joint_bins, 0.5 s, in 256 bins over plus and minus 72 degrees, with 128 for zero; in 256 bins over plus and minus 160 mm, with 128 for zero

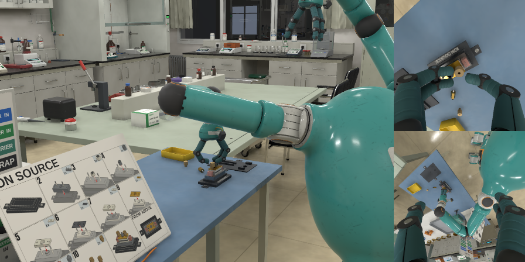R joints 163 35 -51 68 132 -115 -91, 283 64 507, -3 26 -97, -99 -15 -1, 126, tips 0 -75 146, 12 74 147, -12 74 147. L joints 100 106 -71 129 -78 81 143, 388 341 70, 0 0 -100, -9 100 0, 18, tips 0 18 129, 12 -17 131, -12 -17 130. Torso joints 369. Base. Camera -1019 911 567, 91 -33 -24, -35 -94 -1

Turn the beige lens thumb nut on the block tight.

128 128 128 128 128 128 128 255 128 128 128 128 128 128 128 128 128 126 128 129 128 128 128 156 37 128 128 128 128 128 128 128 128 128 128 128 128 128
